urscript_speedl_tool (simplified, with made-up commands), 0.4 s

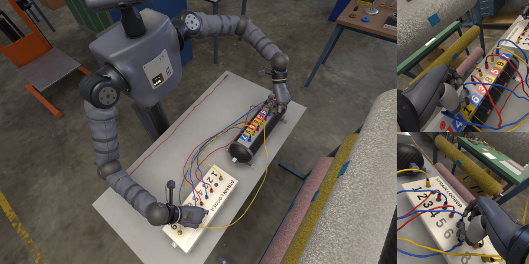R -74 878 155, 5 96 26, 98 0 -19, 5, tips 17 32 107, 18 61 108, 6 43 74, -10 40 66, -21 39 60. L 288 782 584, -24 97 -10, -39 0 92, 5, tips 18 -33 107, 18 -61 108, 6 -43 74, -10 -40 66, -22 -39 59. Base. Camera 978, -6 85 52, 100 8 0

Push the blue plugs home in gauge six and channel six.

right: speedl(in_tool([0.002, 0.000, 0.001, 0.00, 0.00, 0.00]), a=5)
right: rq_move(255)
right: set_thumb([0.000, 0.004, 0.000])
right: set_index([0.002, -0.013, 0.000])
right: set_middle([0.000, 0.000, 0.000])
right: set_ring([0.000, 0.000, 0.000])
right: set_little([0.000, 0.000, 0.000])
left: speedl(in_tool([0.004, 0.002, 0.002, 0.00, 0.00, 0.00]), a=5)
left: rq_move(255)
left: set_thumb([0.000, -0.004, 0.000])
left: set_index([0.003, 0.013, 0.001])
left: set_middle([0.000, 0.000, 0.000])
left: set_ring([0.000, 0.000, 0.000])
left: set_little([0.000, 0.000, 0.000])
set_base([0.000, 0.000, 0.000])
